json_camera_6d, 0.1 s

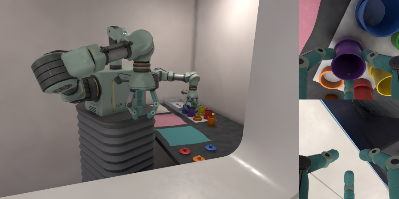R -28 50 735, -1 97 24, 74 -16 65, 39, tips 0 -28 146, 24 14 146, -24 14 146. L 321 72 1584, -1 97 23, 22 -23 95, 48, tips 0 31 146, 29 -16 146, -27 -16 146. Base. Camera 1396, 1 -97 -24
{"right": {"position": [-0.028, 0.050, 0.735], "rotation": [-0.671, -0.184, 0.718, 0.741, -0.157, 0.653], "gripper": 0.039, "thumb": [0.000, -0.028, 0.146], "index": [0.024, 0.014, 0.146], "middle": [-0.024, 0.014, 0.146]}, "left": {"position": [0.321, 0.072, 1.584], "rotation": [-0.976, -0.059, 0.211, 0.218, -0.226, 0.949], "gripper": 0.048, "thumb": [0.000, 0.031, 0.146], "index": [0.029, -0.016, 0.146], "middle": [-0.027, -0.016, 0.146]}, "base": [0.000, 0.000, 0.000]}

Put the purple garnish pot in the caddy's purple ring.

{"right": {"position": [-0.028, 0.050, 0.735], "rotation": [-0.671, -0.185, 0.718, 0.741, -0.156, 0.653], "gripper": 0.039, "thumb": [0.000, -0.028, 0.146], "index": [0.024, 0.014, 0.146], "middle": [-0.024, 0.014, 0.146]}, "left": {"position": [0.321, 0.077, 1.586], "rotation": [-0.976, -0.059, 0.211, 0.219, -0.225, 0.949], "gripper": 0.033, "thumb": [0.000, 0.022, 0.144], "index": [0.018, -0.011, 0.143], "middle": [-0.018, -0.009, 0.143]}, "base": [0.000, 0.000, 0.000]}
